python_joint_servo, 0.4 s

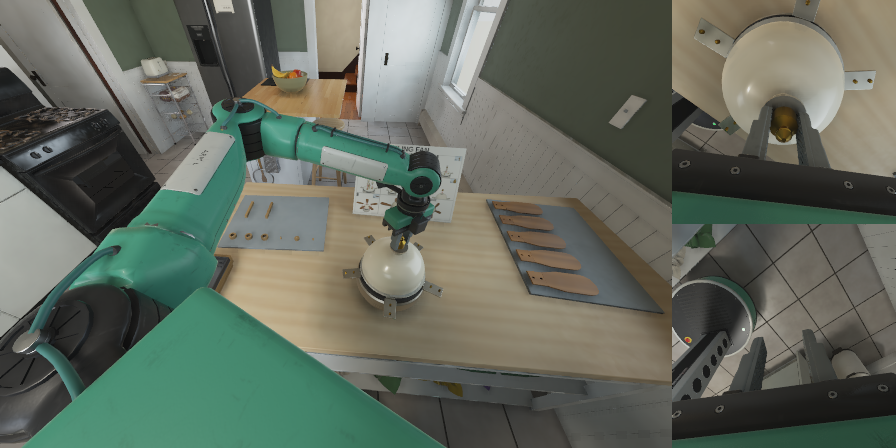R joints 92 122 -79 130 -83 100 10, 241 -563 301, 0 0 -100, -2 -100 0, 38. L joints 98 30 -102 106 95 -81 -46, 541 85 223, 0 0 -100, 86 -52 0, 25. Torso joints 745. Base. Head 30 45. Camera 124 39 678, 61 35 -71, 50 -87 0
right.servo_j([1.607, 2.129, -1.380, 2.277, -1.444, 1.744, 0.176])
right.gripper.move(0.038)
left.servo_j([1.713, 0.524, -1.776, 1.848, 1.652, -1.409, -0.812])
left.gripper.move(0.025)
torso.move(0.745)
base.move(0.000, 0.000, 0.000)
head.move(0.522, 0.786)

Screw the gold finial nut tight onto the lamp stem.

right.servo_j([1.606, 2.131, -1.387, 2.277, -1.448, 1.738, 0.175])
left.servo_j([1.689, 0.523, -1.752, 1.846, 1.635, -1.428, -1.766])
left.gripper.move(0.000)
torso.move(0.747)
